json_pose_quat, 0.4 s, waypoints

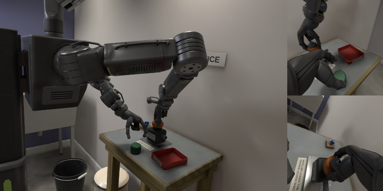R 495 -117 102, -1 -2 -100, 55 84 -2, 46, tips 11 11 105, 21 68 105, 6 70 105, -8 33 49, -18 33 44. L 348 -149 79, -11 -49 -86, -98 21 0, 62, tips 13 -2 104, 20 -76 106, 5 -77 105, -8 -34 56, -18 -33 50. Camera -112 -748 421, 61 76 -21, 79 -61 9
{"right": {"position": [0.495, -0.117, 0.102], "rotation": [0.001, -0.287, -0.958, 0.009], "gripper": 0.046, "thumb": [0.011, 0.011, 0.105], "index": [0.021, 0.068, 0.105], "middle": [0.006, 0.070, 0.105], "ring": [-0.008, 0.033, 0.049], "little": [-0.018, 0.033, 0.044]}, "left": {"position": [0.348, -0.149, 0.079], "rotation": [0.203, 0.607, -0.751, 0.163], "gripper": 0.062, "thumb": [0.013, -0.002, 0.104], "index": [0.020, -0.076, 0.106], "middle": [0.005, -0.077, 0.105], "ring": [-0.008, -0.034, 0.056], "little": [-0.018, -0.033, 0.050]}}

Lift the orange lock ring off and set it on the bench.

{"right": {"position": [0.496, -0.117, 0.106], "rotation": [0.001, 0.113, -0.994, 0.003], "gripper": 0.031, "thumb": [0.018, 0.054, 0.088], "index": [0.018, 0.043, 0.099], "middle": [0.005, 0.043, 0.096], "ring": [-0.008, 0.034, 0.049], "little": [-0.017, 0.034, 0.043]}, "left": {"position": [0.347, -0.150, 0.079], "thumb": [0.013, -0.002, 0.105], "middle": [0.005, -0.076, 0.105]}}
